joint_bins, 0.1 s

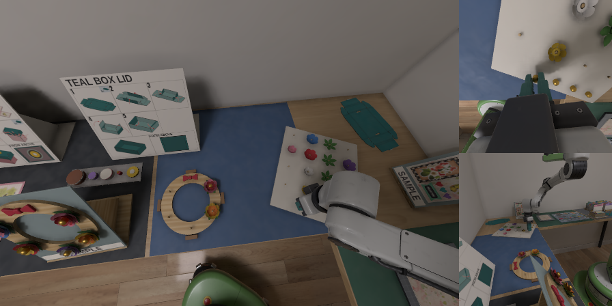R joints 53 80 -129 135 54 -71 47, 656 34 41, 0 0 -100, 71 -71 0, 13. Torso joints 480. Base. Head 29 66. Camera 495 223 576, 36 20 -91, 48 -88 0

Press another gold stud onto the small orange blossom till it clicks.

123 127 132 132 129 122 136 0 128 128 128 128 128 128
